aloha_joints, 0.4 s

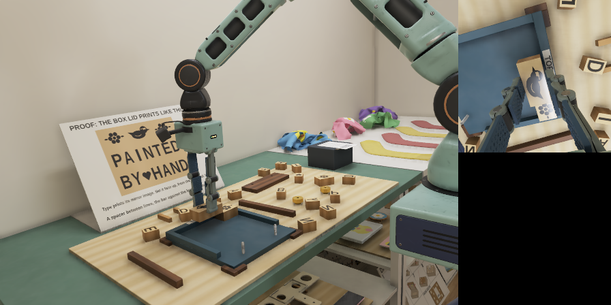R joints -6 35 23 98 -18 49 -53, 500 205 84, 1 0 -100, 100 0 1, 33. Torso joints 295. Base. Camera -134 728 379, 70 -68 -22, -71 -70 -8
[-0.109, 0.618, 0.405, 1.717, -0.306, 0.860, -0.927, 0.24, 0.295, 0.000, 0.000, 0.000]

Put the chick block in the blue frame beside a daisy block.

[-0.115, 0.657, 0.389, 1.727, -0.324, 0.812, -0.920, 0.20, 0.295, 0.000, 0.000, 0.000]
